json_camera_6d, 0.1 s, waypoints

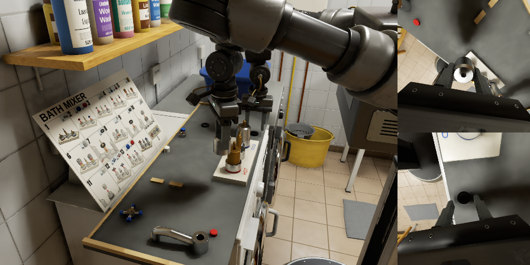R 213 -24 1132, 1 88 47, -98 -8 17, 47. L 63 21 803, 1 88 47, -20 -46 87, 46. Base. Camera 1407, -1 -88 -47
{"right": {"position": [0.213, -0.024, 1.132], "rotation": [-0.185, 0.461, -0.868, -0.983, -0.079, 0.167], "gripper": 0.047}, "left": {"position": [0.063, 0.021, 0.803], "rotation": [-0.979, 0.102, -0.178, -0.205, -0.456, 0.866], "gripper": 0.046}, "base": [0.000, 0.000, 0.000]}

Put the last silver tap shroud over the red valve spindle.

{"right": {"position": [0.213, -0.025, 1.132], "rotation": [-0.192, 0.459, -0.867, -0.981, -0.088, 0.171], "gripper": 0.047}, "left": {"position": [0.084, -0.015, 0.817], "rotation": [-0.977, 0.103, -0.188, -0.214, -0.453, 0.865], "gripper": 0.037}, "base": [0.001, 0.000, 0.000]}
